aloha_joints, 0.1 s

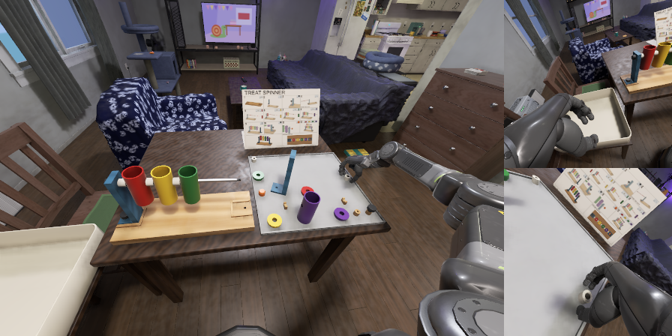R joints 64 73 -73 48 116 -43 -40, 495 -659 27, -1 0 -100, 100 2 -1, 38, tips 15 20 124, 23 73 125, 6 73 125, -10 40 66, -21 39 60. L joints -8 63 63 102 92 -104 5, 312 523 275, 0 -35 -94, -100 -1 0, 26, tips 15 -26 124, 24 -67 126, 6 -67 126, -10 -41 66, -21 -39 60. Torso joints 235. Base. Head -21 37. Camera 120 -33 579, 69 -29 -67, -36 -93 3
[-0.132, 1.108, 1.102, 1.783, 1.600, -1.815, 0.080, 0.27, 0.015, -0.026, 0.124, 0.024, -0.067, 0.126, 0.006, -0.067, 0.126, -0.010, -0.041, 0.066, -0.021, -0.039, 0.060, 1.122, 1.267, -1.282, 0.838, 2.025, -0.753, -0.703, 0.40, 0.015, 0.020, 0.124, 0.023, 0.073, 0.125, 0.006, 0.073, 0.125, -0.010, 0.040, 0.066, -0.021, 0.039, 0.060, 0.235, 0.000, 0.000, 0.000, -0.374, 0.641]

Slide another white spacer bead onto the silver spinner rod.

[-0.132, 1.108, 1.102, 1.783, 1.601, -1.816, 0.080, 0.27, 0.015, -0.027, 0.125, 0.024, -0.067, 0.126, 0.006, -0.068, 0.126, -0.010, -0.041, 0.066, -0.021, -0.039, 0.060, 1.126, 1.267, -1.293, 0.836, 2.035, -0.747, -0.708, 0.40, 0.015, 0.021, 0.125, 0.023, 0.073, 0.125, 0.006, 0.073, 0.126, -0.010, 0.040, 0.066, -0.021, 0.039, 0.060, 0.234, 0.000, 0.000, 0.000, -0.373, 0.641]
